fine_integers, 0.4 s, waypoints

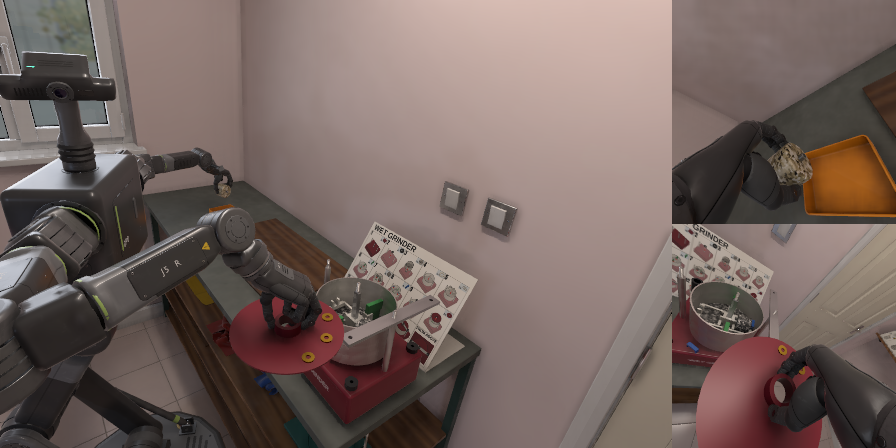R 423 -323 344, 0 -1 -100, 100 1 0, 41, tips 15 17 124, 24 73 125, 6 74 125, -10 43 56, -22 42 51. L 205 880 151, -2 18 -98, -66 -74 -12, 53, tips 15 -12 124, 24 -80 125, 6 -80 126, -10 -43 55, -22 -42 50. Base. Camera 368 -875 812, 20 88 -43, 98 -19 8
42308,-32301,34415,22113,22261,-60,4127,1490,1721,12448,2364,7289,12533,633,7406,12539,-1043,4297,5610,-2196,4205,5052,20520,87978,15054,-27913,10423,1274,5298,1488,-1232,12438,2386,-8015,12530,646,-8045,12554,-1042,-4319,5546,-2207,-4207,5049,0,0,0

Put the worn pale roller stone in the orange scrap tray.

42308,-32358,34404,22121,22269,-64,2688,1712,4726,11651,2194,5833,12233,584,5934,12117,-1064,4319,5612,-2154,4208,5035,21629,86382,10709,-27872,10426,1243,3832,1762,-4931,11445,2168,-6086,12233,538,-6303,12027,-1065,-4348,5536,-2134,-4123,5090,1,-10,-1
